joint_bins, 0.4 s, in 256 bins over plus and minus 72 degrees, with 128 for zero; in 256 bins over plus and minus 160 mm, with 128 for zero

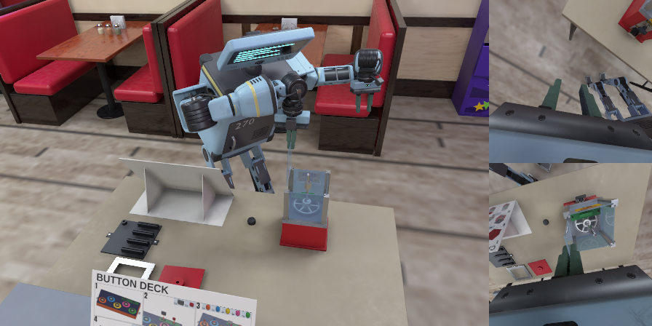R joints 140 23 -89 95 110 -100 -63, 472 -81 386, 5 -5 -100, 70 72 0, 2. L joints 88 75 -29 126 101 -112 24, 377 370 344, 15 -8 -99, -43 -90 1, 36. Torso joints 414. Base. Camera 1305 -739 1074, -71 40 -58, 52 85 -5

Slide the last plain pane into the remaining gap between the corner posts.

126 129 127 132 125 130 130 0 128 128 128 128 128 128 128 82 128 128 128 128
